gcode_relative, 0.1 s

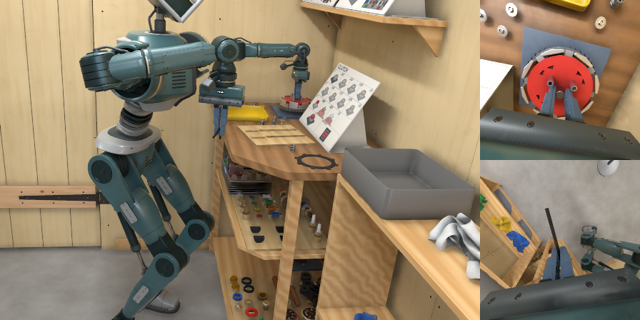R 382 -356 1027, 0 0 -100, -99 -13 0, 4. L 407 654 926, 0 0 -100, -40 92 0, 18. Base. Camera 758 -1472 1388, -25 90 -35, 95 30 7

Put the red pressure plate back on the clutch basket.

T1 G91 G1 X0.0 Y0.0 Z0.0 A0.0 B0.0 C0.0 S0.5
T2 G91 G1 X-0.7 Y-0.1 Z9.8 A0.0 B0.0 C0.0 S27.0
